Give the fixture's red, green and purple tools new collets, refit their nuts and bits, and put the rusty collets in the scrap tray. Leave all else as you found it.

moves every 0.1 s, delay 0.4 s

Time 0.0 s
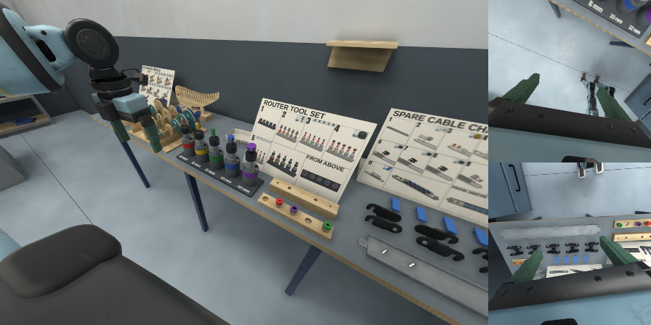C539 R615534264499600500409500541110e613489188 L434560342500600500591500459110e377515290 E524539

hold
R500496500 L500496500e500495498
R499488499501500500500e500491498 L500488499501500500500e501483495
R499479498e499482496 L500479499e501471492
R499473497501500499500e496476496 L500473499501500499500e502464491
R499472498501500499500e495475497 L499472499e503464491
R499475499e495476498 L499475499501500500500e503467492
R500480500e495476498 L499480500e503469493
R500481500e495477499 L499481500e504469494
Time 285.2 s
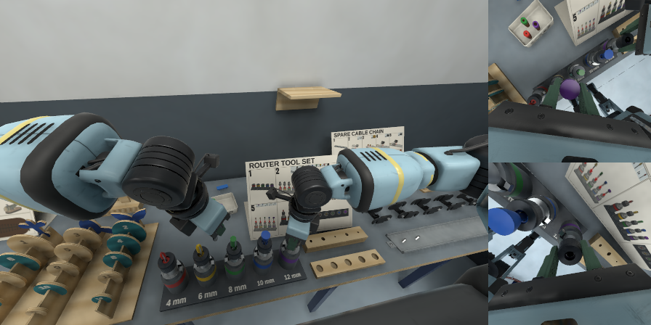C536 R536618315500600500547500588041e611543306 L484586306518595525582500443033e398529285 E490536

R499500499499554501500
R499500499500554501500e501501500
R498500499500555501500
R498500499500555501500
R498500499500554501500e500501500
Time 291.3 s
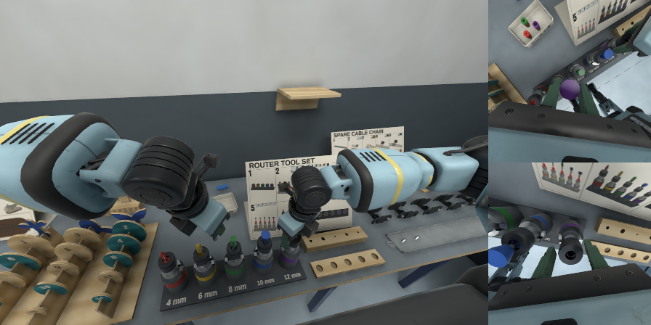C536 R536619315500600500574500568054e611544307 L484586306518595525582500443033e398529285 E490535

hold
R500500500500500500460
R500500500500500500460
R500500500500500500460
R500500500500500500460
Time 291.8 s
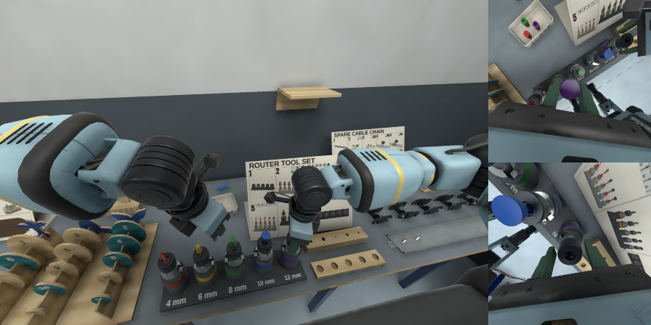C536 R536618315500600500523500597054e611543306 L484586306518595526582500443033e398529285 E490536

hold
hold
R500500500500513500500
R500500500500534500500e500499500
R500500500500548500500
R500501500500553500500
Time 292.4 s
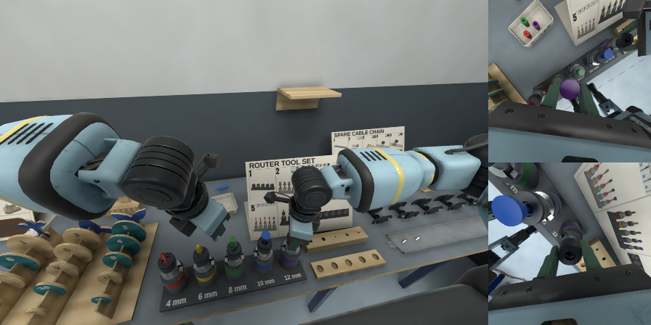C536 R536618315500600500523500597040e611543306 L484586306518595525582500443033e398529285 E490536

R500501499500553500500
R500501499500553500500e500500500
R499501499500553500500
R499501499500553500500
R499501499500553501500
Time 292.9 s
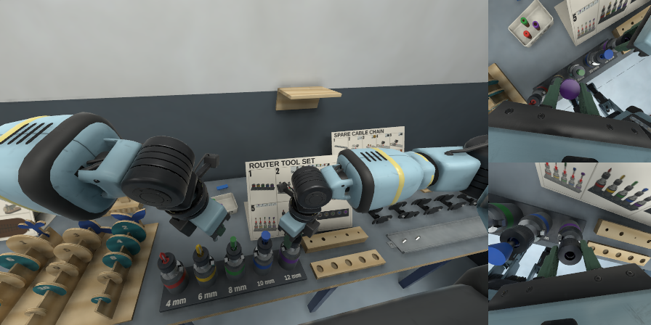C536 R536618315500600500583500555040e611543306 L484586306518595526582500443033e398529285 E490536

R499501499500553501500e501501499
R498501499499553501500
R498501499500553501500
R497501499500553501500e499502501
R497501500500553501500
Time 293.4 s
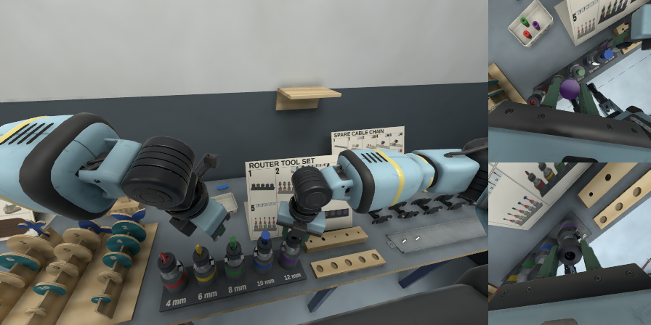C536 R536618315500600501591500458040e611545306 L484586306518595525582500443033e398529285 E490536

R497501500500553501500
R497501500500553502500e501502499
R497501501501553502500
R497501501501553501500
R497501502500553501500
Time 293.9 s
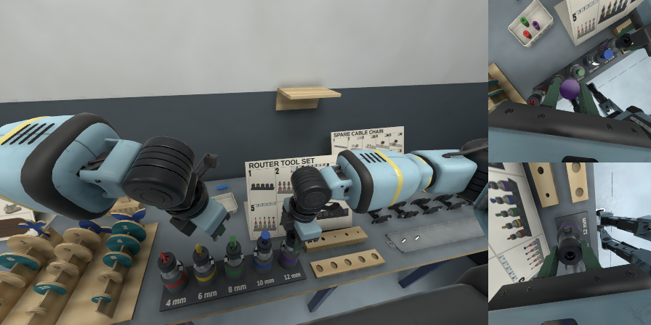C536 R536619315501600500512500401040e611545307 L484586306518595525582500443033e398529285 E490536

R498501502500553501500e501502500
R498501502501553501500
R498501502501553501500
R498501502501553501500e501502499
R499501502501553501500
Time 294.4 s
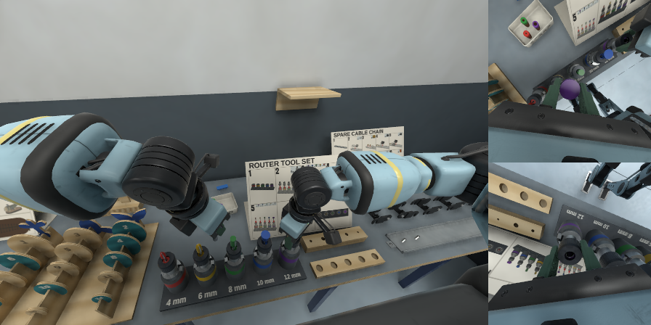C536 R536619315501600500422500438040e611547307 L484586306518595526582500443033e398529285 E490535

R499501502500553501500
R499501502500554501500e501502500
R499501502500542501500
R500501502500521501500
hold
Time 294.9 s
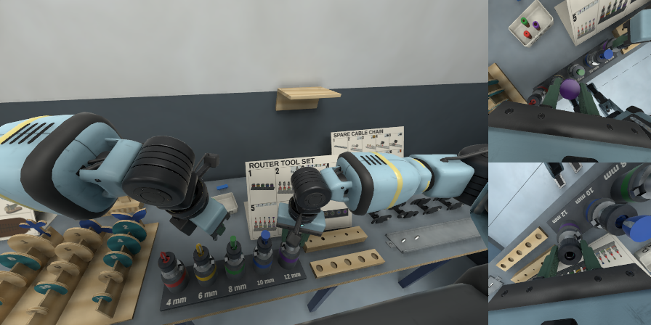C536 R536619315500600500406500533040e612548307 L484586307518595526582500443033e398529285 E490535

R499501501501503500500
hold
hold
R499500501500502501517
hold
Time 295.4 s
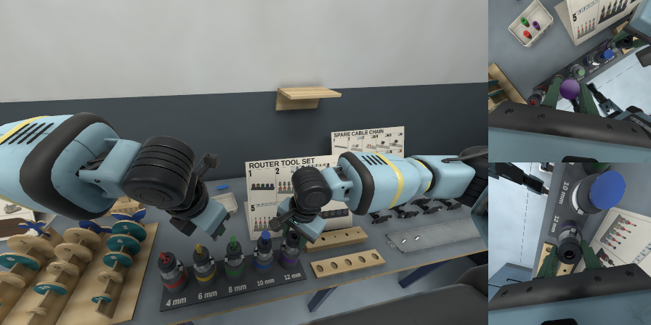C536 R536619315500600500431500572041e612549306 L484586306518595526582500443033e398529285 E490536

R500501501500501500500
R500501500
R500497499
R500492499
R500487500
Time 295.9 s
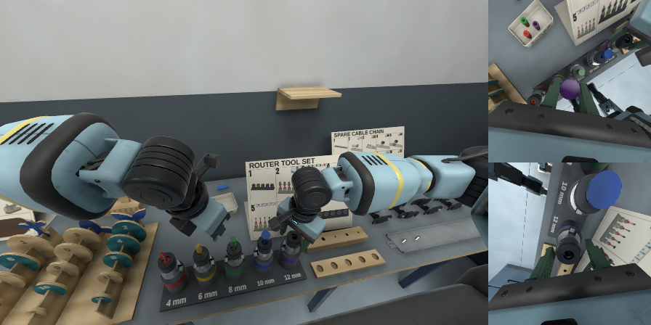C536 R536619315499600500432499573058e612549306 L484586306518595525582500443033e398529285 E490536

R500483500
R506484501 L504496501
R516489503 L510491502
R528491504 L522491504
R540489506 L536496506
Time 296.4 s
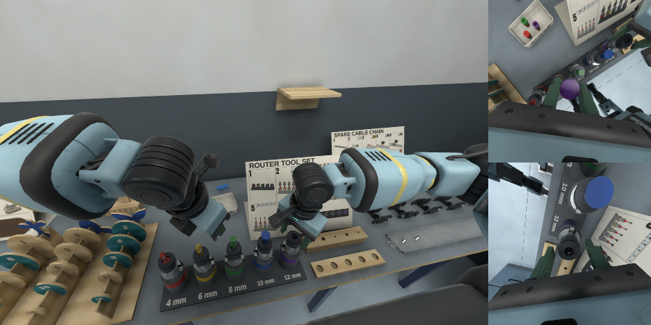C536 R536615315500600500432500573058e612547306 L484586306518595526582500443033e398529285 E490536

R547487508e535497464 L545500507
R549487508e534498461 L548502508
R549486508500500500500e529501461 L548502508
R548486508 L547503508
R548486508500500500500 L547503508501500499500e546500506
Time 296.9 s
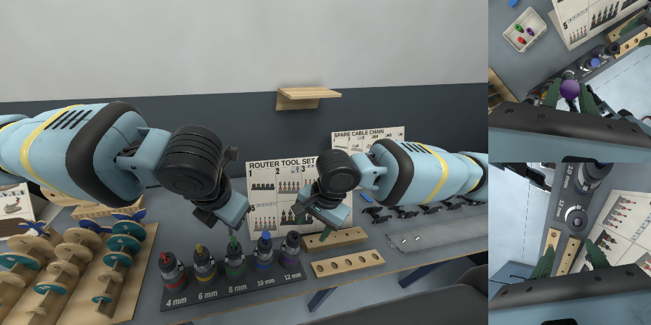C536 R550608318500600500432499573058e623545297 L496583309517595525582500443033e408527289 E490536

R548487508 L547503509
R543488507 L545505508
R533491505 L541512507
R520495503 L530519506
R508498502 L514522503
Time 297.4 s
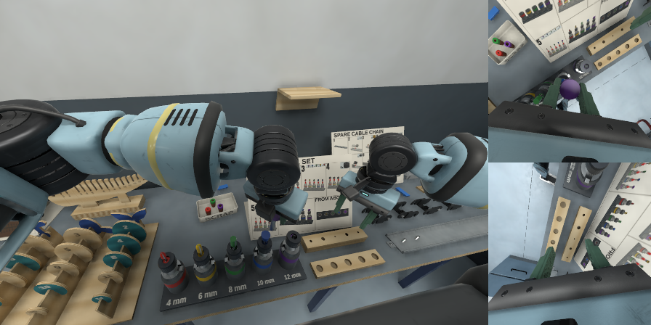C536 R578600323499600500432499574058e638546276 L522585313518595525582500443033e434527296 E490536

R501499501 L502517501
L498508500
hold
hold
hold
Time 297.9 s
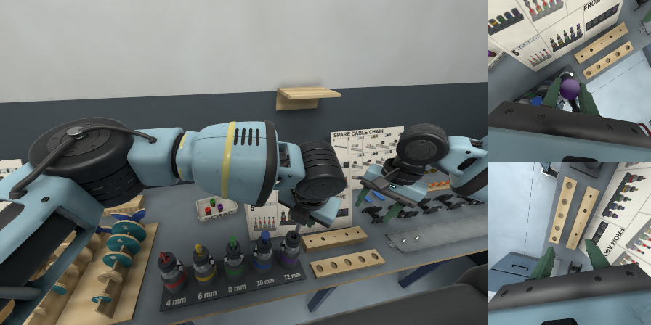C536 R590597325499600500432500573058e642548267 L538593316518595525582500443033e452533296 E490536

L500509501e501501500
L499517501
L499516500
L500512499
hold
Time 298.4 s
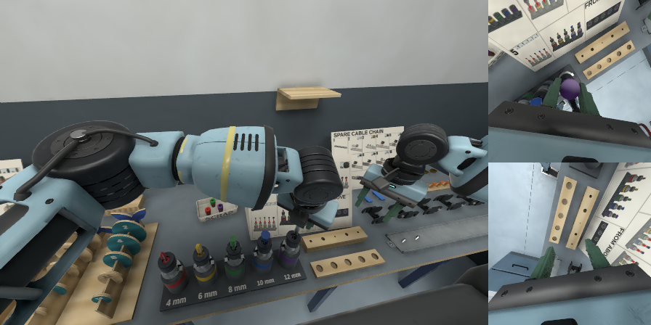C536 R590597325500600500432500574058e642548267 L538595316518595526582500443033e452534297 E490536

L500502500
hold
hold
L500504500
L500510500
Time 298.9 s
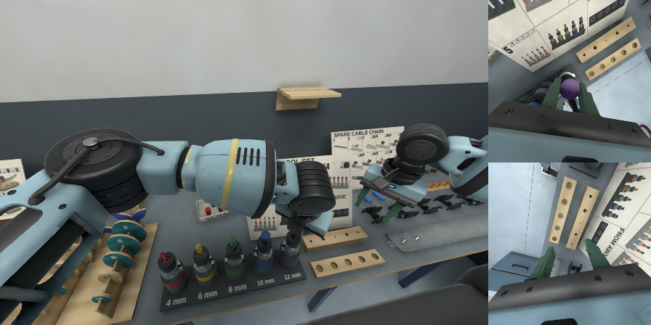C536 R590597325500600500432500574058e642548267 L538602316518595526582500443033e453537297 E490536

L500513500
L500513500
L500512500
L500511499
hold
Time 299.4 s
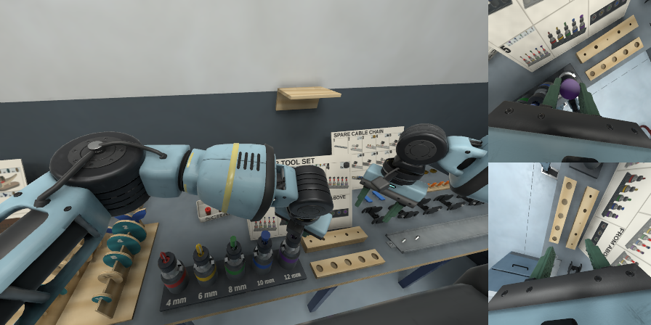C536 R590597325500600500432500574058e642548267 L538605316518595525582500443033e453539297 E490536

L501502499
hold
hold
L501501500500500500519
hold
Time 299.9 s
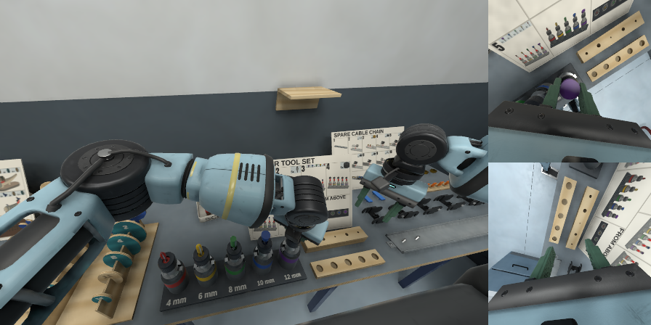C536 R590597325500600500432500574058e642548267 L538610316518595526582500443033e453542298 E490536

L500501500
hold
L499497500
L500492500
L500487500
L500483500e500488499
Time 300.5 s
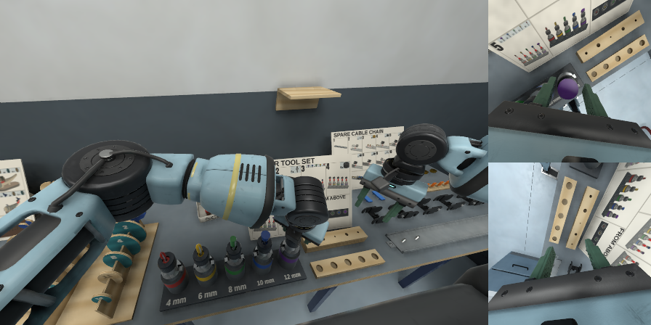C536 R590597325500600500432500574058e642548267 L538610316518595526582500443052e453542298 E490536

L491482498499499501500
L474483494497497501500
L460487490496495501500
L452492489496495501500
L449495489495495502500e455492497
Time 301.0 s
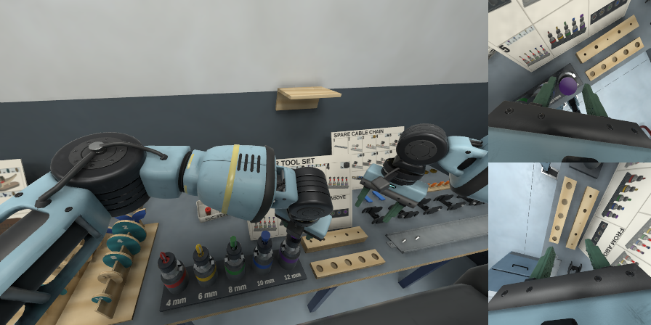C536 R590596325500600500432500574058e642548267 L538604316518595526582500443052e453539297 E490536

L449496489495495502500e455492494
L449497488495494502500e454494492
L449498488495494502500e454496490
L449496488495495502500e454496487
L448496488496495502500
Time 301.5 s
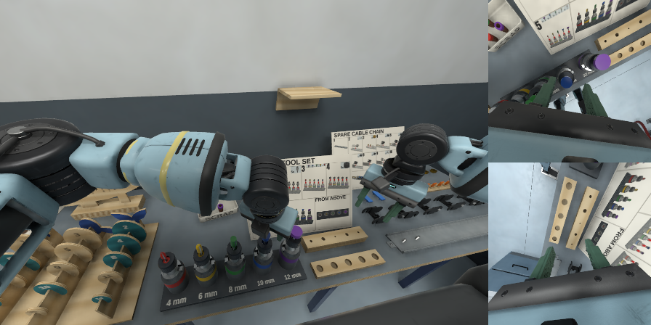C536 R590596325500600500432500574058e642548267 L514598311514597520587498451052e434534297 E490536

L448497488496494502500
L449496488495494502500
L449496488495495503500
L449496488496495503500e459498471
L449497488496494503500e460499467
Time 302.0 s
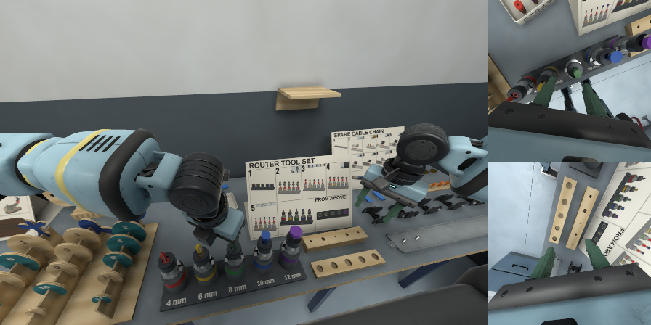C536 R590596325500600500432500574058e642548267 L486596304509599514592497460052e408531291 E490536

L449497488495494502500e462502464
L449496488496495502500
L449496488496495503500
L455496490496495503500
L466497492497496502500
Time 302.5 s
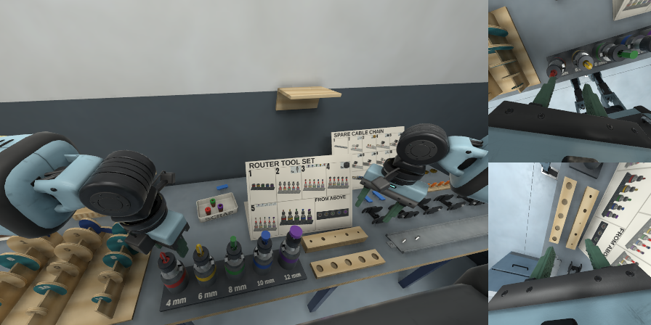C536 R590596325500600500432500574058e642548267 L458594297504600507595498470052e384532275 E490536

L479499495498498502500
L491499498
hold
hold
hold
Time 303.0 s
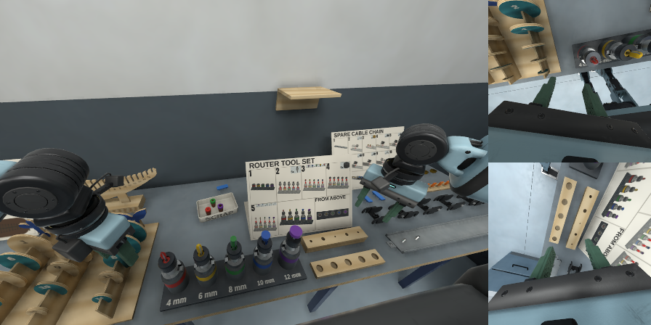C536 R590596325500600500432500574058e642548267 L435592292501600501598499478052e368535255 E490536

hold
hold
hold
hold
hold
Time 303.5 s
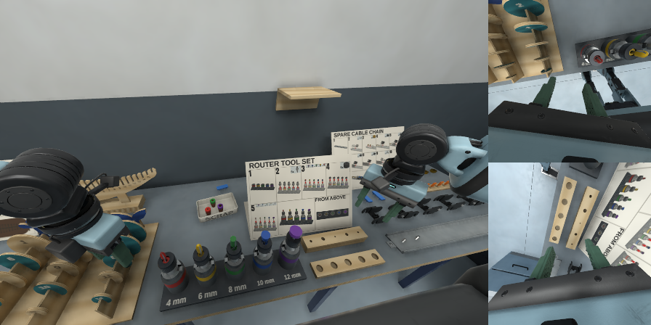C536 R590597325500600500432500574058e642548267 L433592291500600500598500479052e367535254 E490536

hold
hold
hold
hold
hold
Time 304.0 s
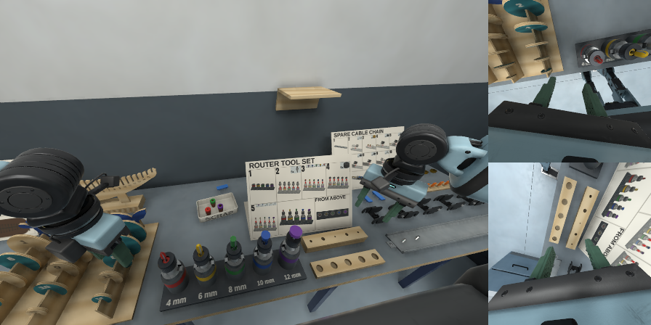C536 R590597325500600500432500574058e642548267 L433592291500600500598500479052e367535254 E490536

done
